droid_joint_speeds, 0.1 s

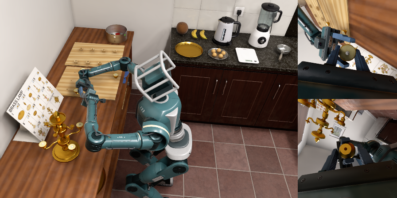R joints 88 44 -92 74 -3 77 45, 493 -94 199, -30 95 -6, -70 -26 -67, 53. L joints 107 25 -94 104 81 -41 -99, 495 -92 197, 42 -68 -60, 31 73 -61, 40. Torso joints 242. Base. Camera 47 1168 1407, 3 -73 -68, -100 -8 4

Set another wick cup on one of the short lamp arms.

[0.00, 0.00, 0.00, 0.00, 0.00, 0.00, 0.00, 0.49, 0.00, 0.00, 0.00, 0.00, 0.00, 0.00, 0.00, 0.99, 0.000, 0.000, 0.000, 0.00]
